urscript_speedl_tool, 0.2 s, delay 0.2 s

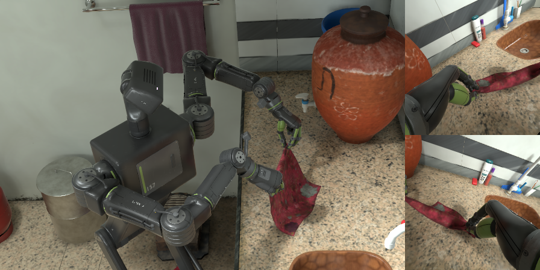R 99 1375 1389, 10 94 33, 95 0 -30, 0, tips 15 39 125, 23 46 124, 7 52 126, -10 43 56, -22 42 51. L 172 1375 1600, -12 94 -32, -95 -1 33, 0, tips 15 -38 124, 24 -52 126, 7 -53 125, -10 -41 65, -21 -39 59. Camera 2413, -6 63 77, 100 10 0

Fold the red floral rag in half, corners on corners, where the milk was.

speedl(in_tool([0.017, -0.011, -0.034, 0.03, 0.07, 0.01]), a=5) # right
rq_move(255) # right
set_thumb([0.000, 0.000, 0.000]) # right
set_index([0.000, 0.000, 0.000]) # right
set_middle([0.000, 0.000, 0.000]) # right
set_ring([0.000, 0.000, 0.000]) # right
set_little([0.000, 0.000, 0.000]) # right
speedl(in_tool([0.009, 0.011, -0.037, 0.01, 0.07, 0.00]), a=5) # left
rq_move(255) # left
set_thumb([0.000, 0.000, 0.000]) # left
set_index([0.000, 0.000, 0.000]) # left
set_middle([0.000, 0.000, 0.000]) # left
set_ring([0.000, 0.000, 0.000]) # left
set_little([0.000, 0.000, 0.000]) # left
